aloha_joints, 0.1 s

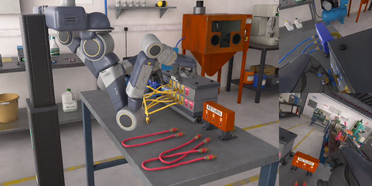R joints 44 29 10 129 46 -111 -6, 396 -351 1167, 37 20 -91, 92 -17 34, 20, tips 15 23 125, 15 71 126, 6 43 74, -10 40 66, -21 40 59. L joints -52 49 58 78 -68 -76 90, 599 152 996, 45 -15 -88, -7 -99 14, 5, tips 15 -32 124, 16 -59 126, 7 -45 63, -10 -43 56, -22 -41 51. Torso joints 680. Base. Camera -255 -1199 1445, 44 84 -31, 89 -46 0
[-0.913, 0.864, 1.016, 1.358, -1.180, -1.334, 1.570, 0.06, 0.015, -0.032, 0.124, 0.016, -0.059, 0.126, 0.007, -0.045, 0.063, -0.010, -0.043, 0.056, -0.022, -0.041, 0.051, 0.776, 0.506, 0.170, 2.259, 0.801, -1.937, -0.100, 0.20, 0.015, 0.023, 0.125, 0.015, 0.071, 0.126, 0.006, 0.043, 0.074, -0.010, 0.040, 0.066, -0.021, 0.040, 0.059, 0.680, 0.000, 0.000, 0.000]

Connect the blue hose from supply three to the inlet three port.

[-0.883, 0.904, 1.000, 1.286, -1.229, -1.358, 1.639, 0.00, 0.020, -0.056, 0.114, 0.020, -0.035, 0.114, 0.007, -0.045, 0.063, -0.011, -0.043, 0.056, -0.021, -0.041, 0.051, 0.774, 0.506, 0.168, 2.257, 0.798, -1.934, -0.100, 0.20, 0.014, 0.023, 0.124, 0.015, 0.071, 0.126, 0.006, 0.043, 0.074, -0.010, 0.040, 0.066, -0.021, 0.040, 0.059, 0.680, 0.000, 0.000, 0.000]
